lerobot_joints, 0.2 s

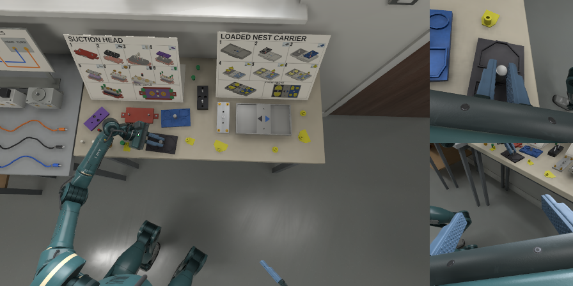R joints 67 109 -57 121 -21 62 -81, 333 -295 246, 30 85 -44, 95 -24 19, 110. L joints 45 35 -22 67 -89 82 -66, 592 233 30, 24 -78 -58, -96 -30 0, 15. Torso joints 267. Base. Camera 492 -82 1095, 19 10 -98, 47 -88 0
{"right_j1.pos": 66.7, "right_j2.pos": 108.9, "right_j3.pos": -57.2, "right_j4.pos": 120.8, "right_j5.pos": -21.0, "right_j6.pos": 62.4, "right_j7.pos": -80.7, "right_grip.pos": 100, "left_j1.pos": 45.4, "left_j2.pos": 35.0, "left_j3.pos": -22.3, "left_j4.pos": 67.1, "left_j5.pos": -88.5, "left_j6.pos": 81.9, "left_j7.pos": -66.3, "left_grip.pos": 14, "t1.pos": 266.8, "forward.pos": 0.0, "left.pos": 0.0, "turn_left.pos": 0.0}

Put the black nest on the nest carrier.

{"right_j1.pos": 66.7, "right_j2.pos": 109.0, "right_j3.pos": -57.3, "right_j4.pos": 120.8, "right_j5.pos": -20.9, "right_j6.pos": 62.5, "right_j7.pos": -80.8, "right_grip.pos": 100, "left_j1.pos": 46.4, "left_j2.pos": 35.7, "left_j3.pos": -22.0, "left_j4.pos": 68.7, "left_j5.pos": -88.1, "left_j6.pos": 82.3, "left_j7.pos": -64.0, "left_grip.pos": 0, "t1.pos": 266.8, "forward.pos": 0.0, "left.pos": 0.0, "turn_left.pos": 0.0}
